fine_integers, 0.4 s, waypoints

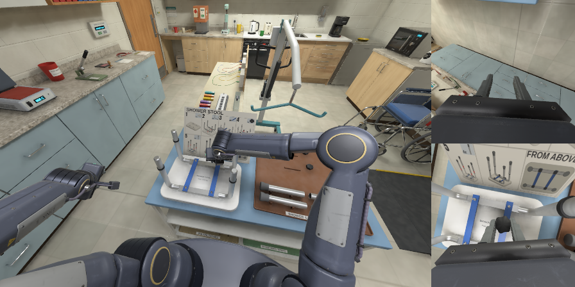R 489 89 163, 36 16 -92, 28 -96 -6, 30. L 271 518 220, 45 45 -77, -88 7 -47, 45. Base. Camera 51 16 727, 69 12 -71, 18 -98 0
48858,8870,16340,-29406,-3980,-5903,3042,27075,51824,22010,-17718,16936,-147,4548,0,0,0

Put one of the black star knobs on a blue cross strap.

50627,19534,11502,-27613,-7479,-8629,0,27099,51866,21972,-17712,16935,-145,4548,5,4,0
